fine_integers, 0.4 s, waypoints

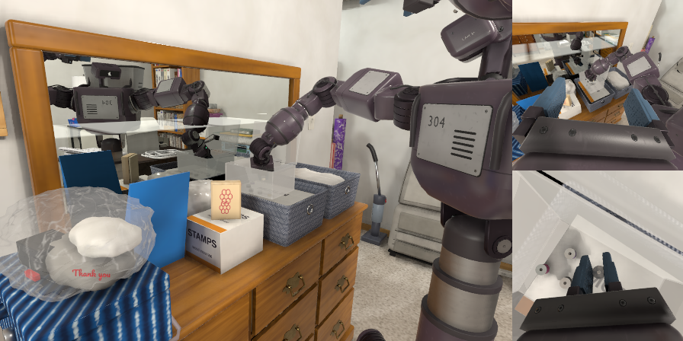R 467 -661 186, -15 -60 -79, -99 6 14, 19. L 307 -1 710, 22 -97 -12, -97 -20 -11, 94. Camera 610 611 518, -8 -97 -24, -100 8 2
46727,-66134,18560,17781,-18100,4608,1907,30701,-53,71013,14130,-12731,13789,9400

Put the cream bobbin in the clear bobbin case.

46716,-66115,16241,17801,-18111,4624,3107,30672,-39,71021,14123,-12731,13793,9400
